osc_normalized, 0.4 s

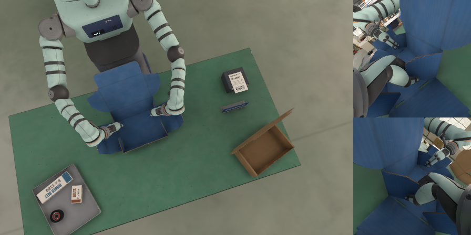R 575 -129 51, -22 -1 -97, -4 100 0, 0, tips 13 33 104, 18 42 106, 4 44 106. L 576 100 48, -22 1 -97, 5 100 0, 0, tips 13 -35 104, 17 -45 105, 4 -46 106. Base. Camera 932 77 1259, -23 9 -97, 37 93 0

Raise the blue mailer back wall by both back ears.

[-0.011, -0.001, 0.003, 0.000, 0.000, 0.000, 0.99, 0.000, 0.000, 0.000, 0.000, 0.000, 0.000, 0.000, 0.000, 0.000, -0.008, -0.004, 0.003, 0.000, 0.000, 0.000, 1.00, 0.000, 0.000, 0.000, 0.000, 0.000, 0.000, 0.000, 0.000, 0.000, 0.004, 0.000, 0.000]
